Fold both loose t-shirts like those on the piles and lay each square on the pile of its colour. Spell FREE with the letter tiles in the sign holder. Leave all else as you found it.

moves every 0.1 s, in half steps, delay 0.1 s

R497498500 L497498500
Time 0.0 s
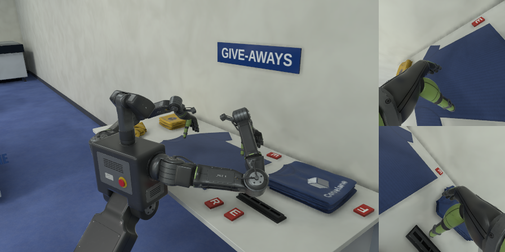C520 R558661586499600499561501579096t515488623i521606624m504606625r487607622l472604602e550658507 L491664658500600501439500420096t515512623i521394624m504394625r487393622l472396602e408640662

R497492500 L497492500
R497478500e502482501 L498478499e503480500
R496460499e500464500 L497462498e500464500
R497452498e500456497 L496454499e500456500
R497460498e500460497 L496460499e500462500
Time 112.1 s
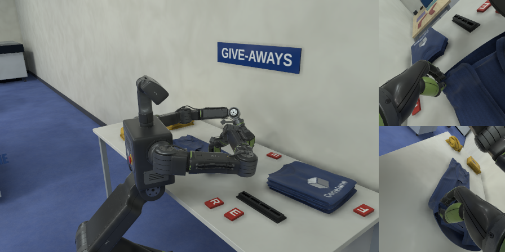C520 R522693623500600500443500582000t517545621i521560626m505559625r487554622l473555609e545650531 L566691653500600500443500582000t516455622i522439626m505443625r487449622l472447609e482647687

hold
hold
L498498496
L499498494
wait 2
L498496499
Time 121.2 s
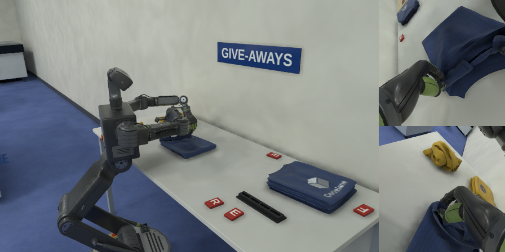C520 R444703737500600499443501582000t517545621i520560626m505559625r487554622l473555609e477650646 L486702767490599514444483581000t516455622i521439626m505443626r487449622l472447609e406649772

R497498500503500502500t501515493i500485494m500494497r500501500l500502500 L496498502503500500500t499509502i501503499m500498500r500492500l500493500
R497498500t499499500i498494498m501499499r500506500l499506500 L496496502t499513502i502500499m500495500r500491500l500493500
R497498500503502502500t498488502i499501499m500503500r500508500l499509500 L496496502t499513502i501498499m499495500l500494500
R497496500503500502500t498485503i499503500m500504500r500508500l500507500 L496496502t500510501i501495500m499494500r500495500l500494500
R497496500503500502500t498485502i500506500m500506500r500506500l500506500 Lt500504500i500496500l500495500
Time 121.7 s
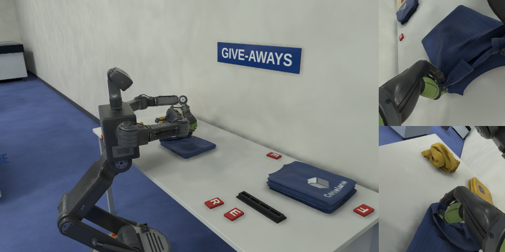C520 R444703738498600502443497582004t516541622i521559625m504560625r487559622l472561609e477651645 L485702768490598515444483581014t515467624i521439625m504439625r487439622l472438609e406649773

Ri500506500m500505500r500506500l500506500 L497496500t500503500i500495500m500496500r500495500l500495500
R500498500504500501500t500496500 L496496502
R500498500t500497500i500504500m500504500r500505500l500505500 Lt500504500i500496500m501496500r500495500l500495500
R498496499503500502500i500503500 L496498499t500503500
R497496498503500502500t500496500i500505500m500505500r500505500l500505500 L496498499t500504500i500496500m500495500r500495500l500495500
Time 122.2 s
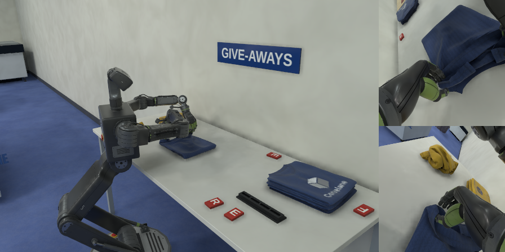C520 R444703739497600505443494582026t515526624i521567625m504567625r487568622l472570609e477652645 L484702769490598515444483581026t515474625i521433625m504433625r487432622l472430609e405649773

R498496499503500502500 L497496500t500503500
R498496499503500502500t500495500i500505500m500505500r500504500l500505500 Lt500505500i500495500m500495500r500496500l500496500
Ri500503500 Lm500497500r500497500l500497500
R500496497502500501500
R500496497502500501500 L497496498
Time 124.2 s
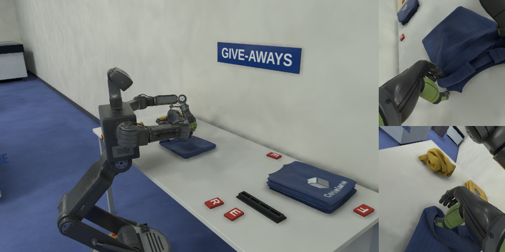C520 R443701740494599508443489582042t515519624i521575625m504575625r487576622l473578609e478653644 L484701770491599514444484581042t515482624i521424625m504424625r487424622l472422609e404648773

R496472499t500496500i500503500m500503500r500503500l500503500 L492474507497500498500t500504500i500497500m500497500r500497500l500497500
R498474499503500502500m500502500 L495474504
R497472498t500498500i500502500m500502500r500502500l500502500 L496474502498498499500i500498500m500498500r500497500l500498500
R501472496500510500500 L497474500497490498500
R505472494496520499500t500498500i500502500m500502500r500502500l500502500 L498474499495482496500t501502500i500498500m500498500l500498500
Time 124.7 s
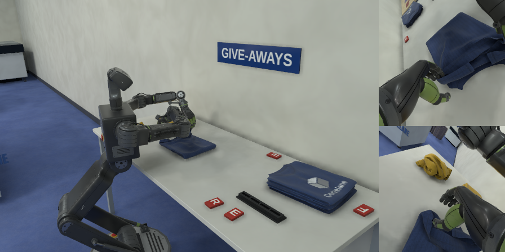C520 R443694740493599511444487582050t515514624i521579625m504579625r487580622l473582609e479651643 L482694772492599511442486581050t514486624i521421625m504421625r487420622l472418609e403647774

R510472490494522498500 L500474497496476495500
R517470487494522498500t500498500i500502500m500502500r500502500l500502500 L501472496496476495500t500502500i499498500m500498500r500498500l500498500
R523470485494524498500 L501472498496476495500
R529472481494524498500t500499500i500502500m500502500r500502500l500501500 L502474497496478495500t500502500i500498500
R535472476494522498500t500499500i500501500m500501500e513460479 L502476494496478495500t500501500m500499500
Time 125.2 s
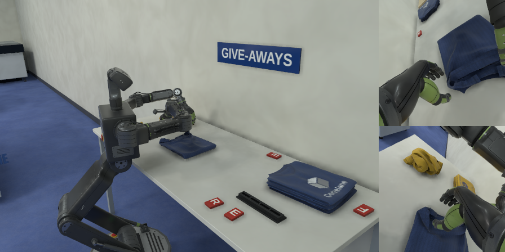C520 R448687738496600507463492593055t515512624i521582625m504582625r487582622l473585609e482642641 L483688772495600506426492567055t515488624i521418625m504418625r487418622l472415609e397645775

R539470474494522498500t500498500i500502500m500501500r500502500l500501500 L503476492496476495500t500502500m500498500r500499500l501499500
R545470473494522498500i500501500m500501500 L503474492496476495500t500501500i500499500
R547470470494522498500t500498500i500502500m500502500l500501500 L506474492496478495500t500502500i500498500m500498500r500498500l500498500
R551468468495524496500i500501500l500501500 L508474489496478495500t500501500m500499500e490488503
R551472468495522496500 L507474488495478496500i500499500
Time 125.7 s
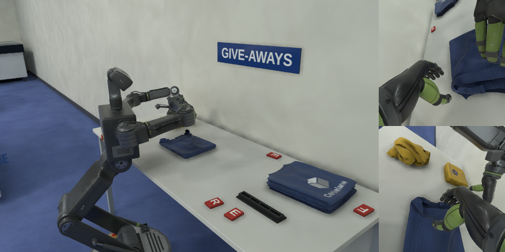C520 R460680731499600502483498599059t515510624i521584625m504584625r487584622l472586609e486633634 L485682770499600502413498550059t515490624i521416625m504416625r487416622l472413609e393644776

R531482478496514499500 L503482492497486498500
R509492492
R498498499500500500500
hold
hold
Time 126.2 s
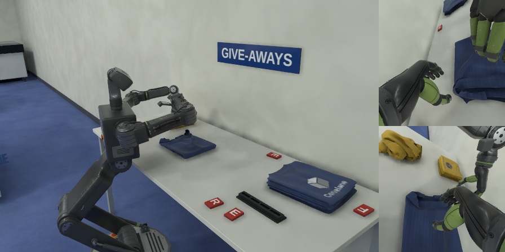C520 R466677728500600499492501600060t515509624i521584625m504584625r487584622l472587609e487629630 L486679769500600500409500542060t515490624i521416625m504416625r487415622l472413609e391642776

hold
R529500494500510500500 L502502494502490501500l500501500
R559504491497518500500t500501500m500499500 L503508492500482503500i500501500
R571508488497522500500 L506510492500478503500
R568510488497524500500t500502500i500499500l500499500e504500491 L506510492502476501500t500499500r500501500
R567510490497524500500t500501500e502496494 L504512491502476501500m500501500
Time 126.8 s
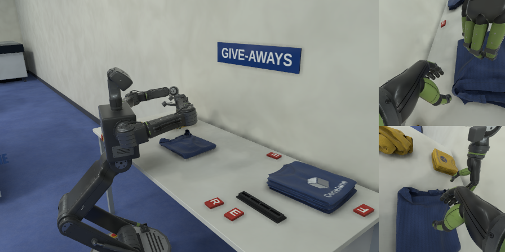C520 R476678726500600498502502600059t515510624i521584625m504584625r487584622l472587609e488630627 L486681768499600500405499532060t515490624i521416625m504416625r487415622l472414609e391642776

R562510491498522499500t500501500r500499500 L503512492500478503500i500501500
R559514491498524499500t500499500 L503514492500478503500
R557516490497524500500t500501500m500499500 L505514494500476503500t500499500l500501500
R555516489497524500500t500501500 L505514494500476503500
R553516489497522500500i500499500l500499500 L503516492500478503500i500501500
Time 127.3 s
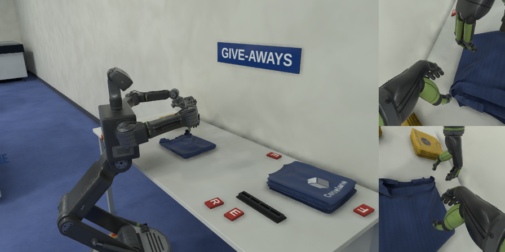C520 R493682724498600496525505597058t515511624i521583625m504583625r487584622l472586609e489630626 L488685767496600500401496510058t515490625i521417625m504417625r487416622l472414609e391642776

R550518490497522500500 L503516492500478503500m500501500
R546518492498524499500t500501500 L503516492500476503500t500499500r500501500
R544518490498524499500t499500500 L503516492500478503500
R543518489499522502500t499500500e500528507 L502518494502478501500
R543522489499520502500t500499500e500540507 L502518494502480501500
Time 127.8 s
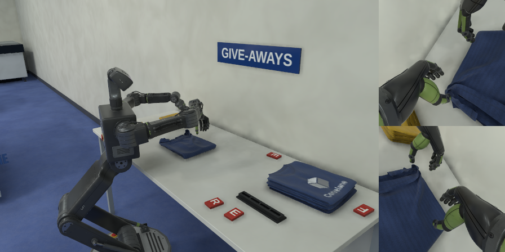C520 R506688722497600494545507589056t515512624i521583625m504583625r487583622l472585609e489633627 L489690766494600499401493489056t515489625i521418625m504417625r487417622l472415609e393643776

R540526490497518500500e496534512 L503520492500482503500
R540528490497518500500e496526512 L503522492499482502500e514504498
R538532488499518502500 L500526493499482502500e511498498
R537532490500518500500 L502524494500484503500e515502496
R531534488498516499500 L502526494500484503500
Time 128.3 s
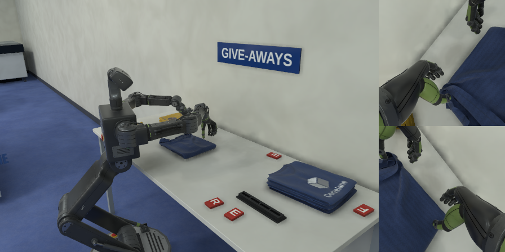C520 R518695720494600493560510579057t515511624i521583625m504583625r487583622l472585609e489641629 L490697765493600497405492471056t515489625i521418625m504417625r487417622l472415609e396644775

R523528492497516500500 L502522494499482502500
R514528495499516502500 L498524496499484502500
R505524496500510500500 L500520497500490503500
R501520496 L500516497
R500520497 L500514497
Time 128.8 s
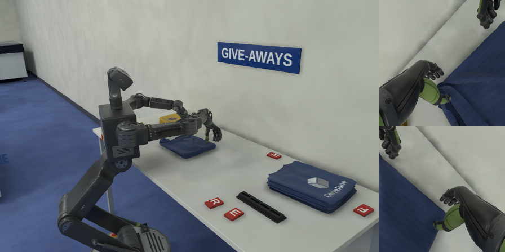C520 R523704719492599492570511570057t515511624i521583625m504583625r487583622l472585609e487645631 L490704764490599496410489458056t515489625i521418625m504417625r487417622l472415609e399647775

R500518497 L498514499
R497518498 L500514497
R497516498 L498512496
R498514499e495518504 L498512496
R500510497e496522505 L498510499e501502498
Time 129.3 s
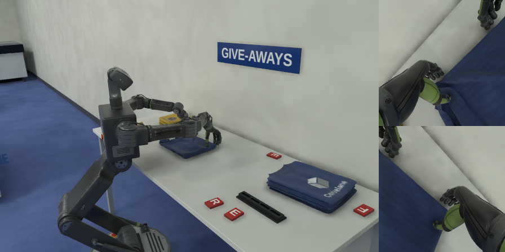C520 R523710718492599492570511570057t515511624i521583625m504583625r487583622l472585609e487648632 L491708764490599496410489458056t515489625i521418625m504417625r487417622l472415609e399648774

R498506496
Rt500501500
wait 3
Lt500501500
R498500499 L500500497
R498504499 L500502497
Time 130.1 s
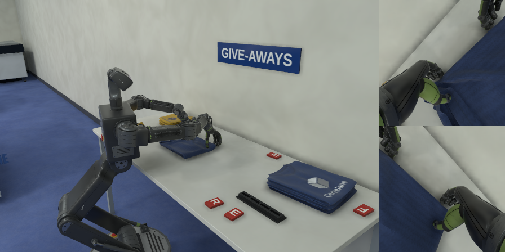C520 R523711718492599492570511570056t515511624i521583625m504583625r487583622l472585609e486651632 L490710764490599496410489458056t515489625i521418625m504417625r487417622l472415609e399648774

R500504497
Rt501501500
R498502496t501501500
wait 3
Lt499500500
L498500499
hold
Rt501501500i500499500
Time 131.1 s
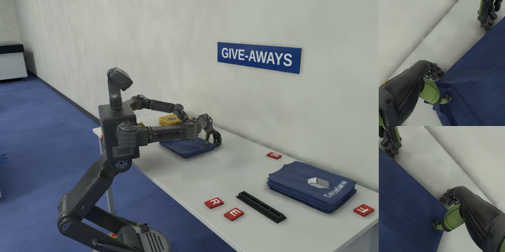C520 R523712718492599492570511570056t515511624i521582625m504583625r487583622l472585609e486651632 L490710764490599496410489458056t515489624i521418625m504417625r487417622l472415609e400649774

hold
hold
Lt500499499
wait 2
L498502499
R500504497 L498504499t500500501
hold
L498504499500500500500
Li500499500
Rt501501501 Lt499499500
Ri500500501
Rt501501500r500496500l500497500 Li500500501r500504500l500504500
R498504496t501507499i500496500m500498500r500493500l500494500 L497504498t500493500i500504500m500502500r500507500l500507500
R496506495t501517498i500492499m500496500 L495504496t501484498i500508499m500504499
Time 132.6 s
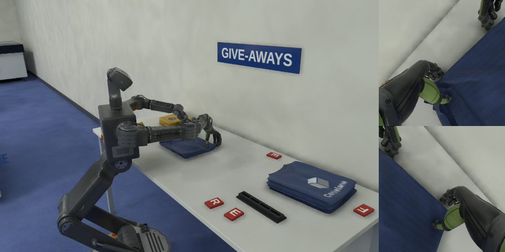C520 R523712719492599492570511571056t515511625i521581626m504583625r487582622l472584610e486651632 L491711764491599496410490458056t515489624i521418625m504418625r487418622l472416609e400649774

R495506494t502531493i499484497m500492498l500497500 L494504495t502471494i499516497m500508498
Rt503535490i499482496m500489498r500496500l500496500 Lt502467491i499518497m500510498r500504500l500503500
R499504494t502521495i500489498m500491499r500493500l500493500 L497504498t502473492i500515497m500510499r500506500l500506500
R499504494t500501501i500496500r500491500l500492500 L497502498t501490498i500508499m500508500r500508500l500508500
R495502494t499490504i500500501m500498501r500492500l500492500 L494502495t500500502i500504501r500508500l500508500
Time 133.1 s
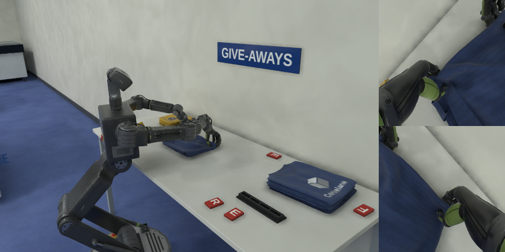C520 R523713718492599492570511570011t517542618i520565623m504571623r487573622l472575609e487652631 L490711764490599496410490458012t517459619i520436623m504430623r487427622l472425609e399649774

Rt498490504i500500501m500498501 L494502495t499503502i500503500m500503501r500506500l500506500
R496502492t499490504i501501501m500499501r500499500l500499500 L494504495t499506502i500501500m500500501r500502500l500502500
R496504492t498489504i501504501m500502501r500501500l500502500 L494504495t499510503i500498500r500499500l501498500
R496506492t499495502i500500501m500500501r500498500l500498500 L492504494t498513504i500496501m500498501r500497500l501497500
R496506492t500502500i500496499m500498499 Lt499510503r500502499l500502500
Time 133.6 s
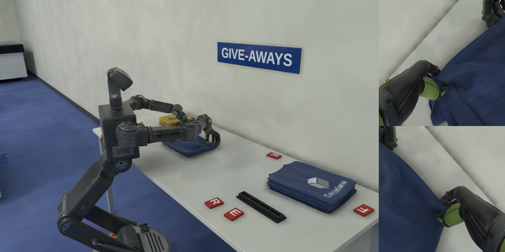C520 R522712717493599493570511571019t516534622i521567625m504569625r487567622l472569610e487651630 L489711763491600496410490458014t516463621i521435624m504433624r487434622l472432609e398649775

R494506491t500509498i500491498m500495499r500497500 L494506495t500501501i500502500m500501500r500504499l500504500
R496506492t501516495i500489497m500494498l500498500 L492506494t501491498i500507499m500504499
R498506493t502523489i499485495m500492497r500498500 L492506494t502479492i500513496m500507497l500502500
R498506493t503526487i499483494m500491497r500497500l500498500 L494506495t504469484i499519493m500510496r500502500l500502500
R498506493t503526486i499482493m501492498l501498500 L495506496t505468483i499519493m501510497r500503500l500502500
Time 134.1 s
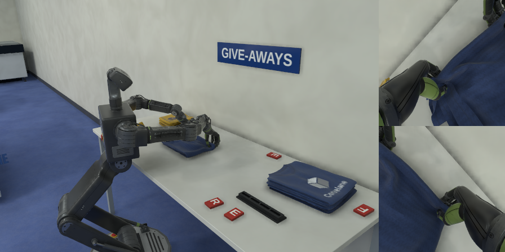C520 R521712716492599492570511570006t516542620i521562624m504564623r487564622l472565610e488651629 L488711763491599496410490458010t516461621i521438624m504436624r487436621l473435609e397649775

R496506492t504526486i499479492m501492498 L495504496t505470483i499519493
Rt504528484i499477491m501490497r501497499l500498500 L495506496t505469482i500521492m501509497r500503500l500502500
R496506492t504528483i499475490m500489496r501496499l500497500 L494506495t505468481i500523491m500511496r501503500l500503500
R496506492t504529482r500495499
R495506494i498474489m500488495l500498500 L492506494i499524491m500512496r500503500l500502500
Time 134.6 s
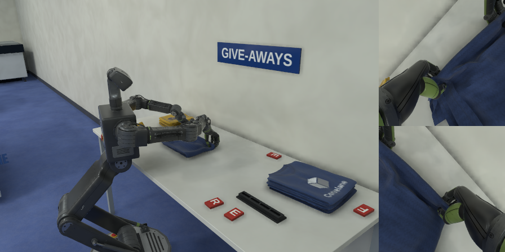C520 R521712716493599493570510571002t517546620i522564625m504563624r488562622l472562610e489651628 L487711762491600496410490458005t516457621i521437624m505438624r487439622l472438609e396649775

R493506492l500498500 L492508494t505468480r500504500l500502500
Rt504529481i500473489 L492508494t504467479i496524490m500512495l500502500
R499506492m501489496 Lt502465479m500513495r500504499l500502500
Li489521491
Ri500473489r501497500 Lt502464478r500505499l500501500
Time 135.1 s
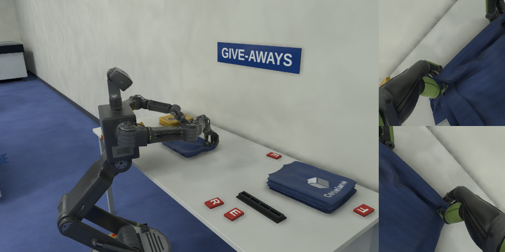C520 R520712715493599493570510571000t518547619i519563625m504561624r487559622l472559610e489651627 L486711762491600496410490458004t520458622i532441624m504438625r487440623l472441609e396649775

Rt503529481m501488495l500499500 Li490523490m501513494l500501500
Ri498473488r500496499 Li493525489m501514494
Rt502530481r500496499 Li494526489r501504499l500501500
R498498499500500500500i496473488m500488495 L501498498500500500500
Lt504465478i495527488
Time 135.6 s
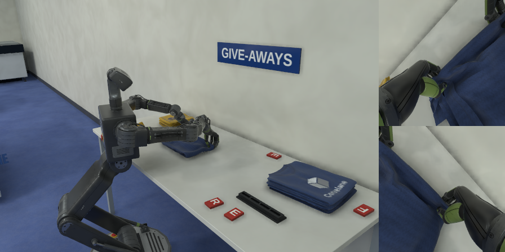C520 R520712715493599493570510570000t520547620i523563626m504561625r487558622l472558610e489651627 L486711762491600496410490458003t518456621i525438626m503439625r487442623l472443609e396649775

Rl500499500 Ll500501500
Rt502531481i497472488m501488495 Lm501514494
Li499528488
Rt502531480m501487494r500497499 Lm502514494
R501502496i500471487l500499500 Lr500502499
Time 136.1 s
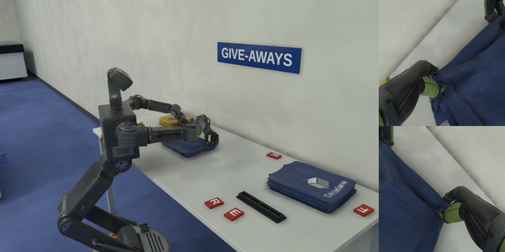C520 R520712715493599493570510571000t518547620i519563626m504561625r487557622l472557610e489651626 L486710762491600496410490458002t517456621i521437626m502440625r488444622l472444609e396649775

Rr500497499 Lt504465477i497529487r500503499
Lm501515493l500501500
hold
L498502499
R498498499 L501498498
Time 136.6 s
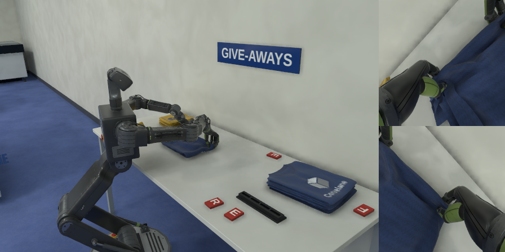C520 R520712715493599493570510571000t520547620i522563626m505561625r487557622l472556610e489651626 L486710762491600496410490458002t518455621i521437626m505440626r487446622l472445609e395649775

hold
hold
hold
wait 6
R498494496 L498494499
R498488496 L497488498
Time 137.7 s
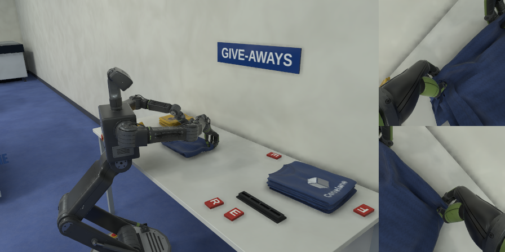C520 R520712715493599493570510570000t520547620i522563626m505561625r487557622l472556610e489651627 L486710762491600496410490458002t518455621i520437626m505440626r487446622l472445609e396649775

R498484496 L497482498
R496482495 L497480498
R496478495 L495478496
R496476495 L496476495
R495472494502500497500 L495474494502500497500
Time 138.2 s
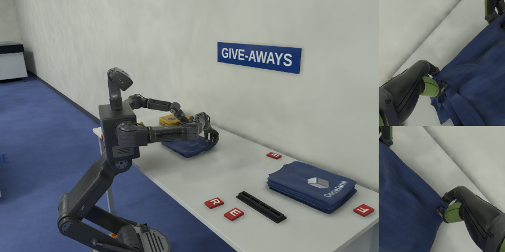C520 R520708715493599493570510570000t520547620i523563626m505560625r487556622l472556610e490649626 L486706761491600496410490458001t518455621i520437626m505441626r487446622l472445609e395648775

R493470492505500496500 L494472495504500495500
R492468491505500496500 L489468495502500494500
R490464490505500496500 L489466492502500494500
R488460489505500496500 L487464491504500495500
R488458486504500495500 L485462489504500495500
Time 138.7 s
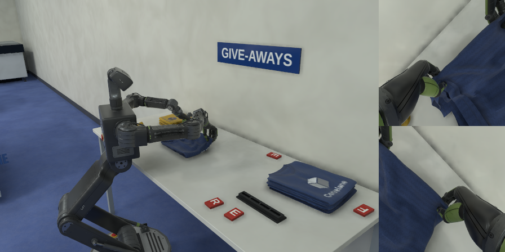C520 R518699713496600497570505571000t520547620i523563626m505560625r487556622l472556610e492646621 L484698760496600498409495458001t518455621i520437626m505441626r487446622l472445609e392646776

R486456485505500494500e508472479 L483460490502500494500
R485458487 L483460490502498494500
R490472490504500498500 L489474495
L497488498
R500498497500500500500
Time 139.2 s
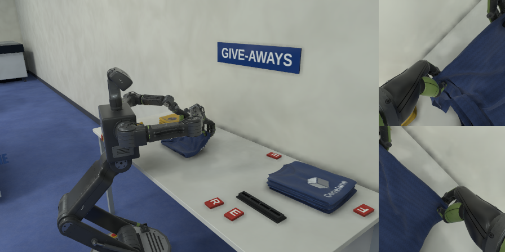C520 R515691711500600501571499571000t520547620i523563626m505561625r487556622l472556610e494640616 L481690758500600500410500457001t518455621i520437626m505441626r487446622l472445609e387644777

hold
hold
L497498498
hold
hold
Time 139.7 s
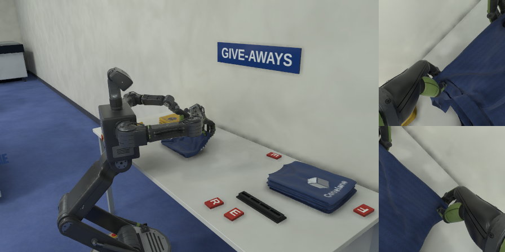C520 R515691711500600500571500571000t520547620i523563626m505561625r487556622l472556610e494640616 L481690758500600500409500457001t518455621i520437626m505441626r487446622l472445609e387644777

hold
R527508515501500498500 L525508516501500498500
R551520532502500497500 L549518531502500497500
R554522535504500498500 L554520535504500495500
R546516529505500496500 L546514532502500494500e528502496
R536510522 L535508523502500494500
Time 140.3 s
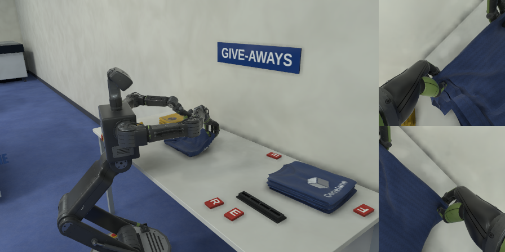C520 R523694717501600501570498571000t520547620i523563626m505561625r487556622l472556610e491643622 L489694764501600501409502458001t518455621i520437626m505441626r487446622l472445609e393645776

R528504516504500495500 L525502516504500495500
R517500510505500494500 L517500510504500495500
R509498504 L509498504502500494500
R498492496506500495500 L498492496503500492500
R488484489508500493500 L485482489504500491500
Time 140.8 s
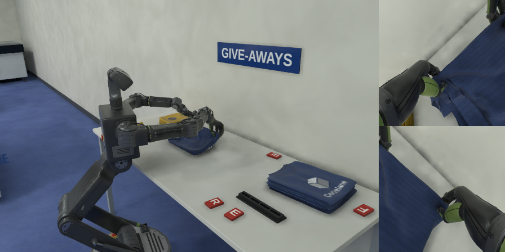C520 R530696721504600504570494571000t520547620i523563626m505561625r487556622l472556610e489646628 L496696769506600503409506458001t518455621i520437626m505440626r487446622l472445609e396646775

R477474481508502493500 L476472482504500491500
R469468475508500493500t502531480e517478460 L469468477504500491500t503466478
R467470474508500493500 L467470478503500492500
R466478475506500495500 L465476477503498492500
R469484477504500495500 L469482477505498494500
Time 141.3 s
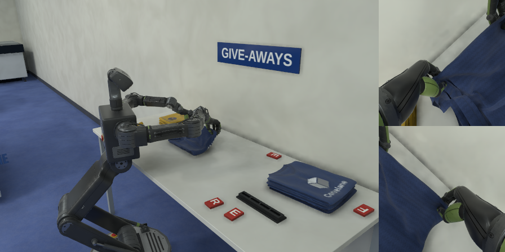C520 R525690717511599511570484570000t520548620i523563626m505561625r487556622l472556610e493642618 L490690765514599506410515459001t518454621i520437626m505440626r487446622l472445609e389645776

R472492477502500497500 L471492479504500495500
R472494477504500498500 L471494479501500496500
R469494477505500496500 L468494479501500496500e472490501
R469494477504500495500 L469494477504500495500
R469496477504500495500 L469494477504500495500
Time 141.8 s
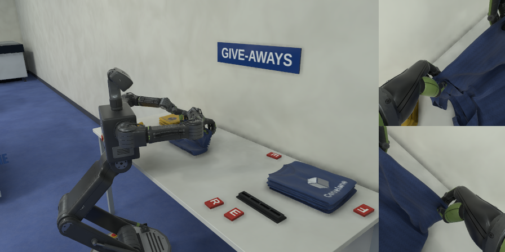C520 R517688712515598516569479569000t520548620i523563626m505561625r487556622l472556610e495642610 L482687759519598509411521459001t518454621i520436626m505440626r487446622l472445609e381644777

R469500475502500497500 L468498476501500496500
R472498477504500498500 L471496479502500494500
R482498484 L482498487
R492498494501500498500 L492498494
hold
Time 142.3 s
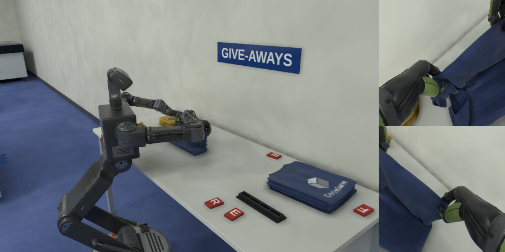C520 R510688707518597519568474568000t520548620i523563626m505561625r487556622l472556610e496643604 L476687754524596511413526459001t518454621i520436626m505440626r487446622l472445609e376644777

hold
hold
hold
hold
L498496499
hold
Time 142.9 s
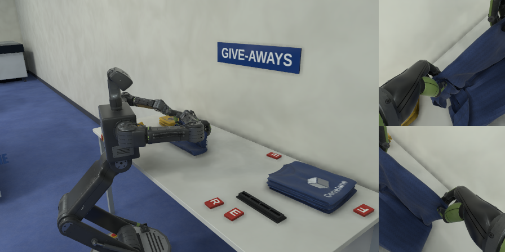C520 R510688707518597519568474568000t520548620i523563626m505561625r487556622l472556610e496643604 L475687755523597511412526459001t518454621i520436626m505440626r487446622l472445609e376644777

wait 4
B499500500
B493498500
B482495500
B470491500
B458488500
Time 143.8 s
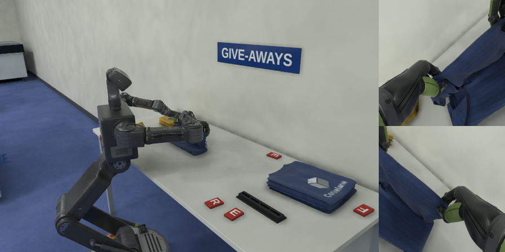C520 R507688705518597518568475569000t520548620i523563626m505561625r487556622l472556610e493643602 L472687752523597511412525459001t518454621i520436626m505440626r487446622l472445609e372644775

B449485500
B443483499
B440483499
B440483499
B443484500
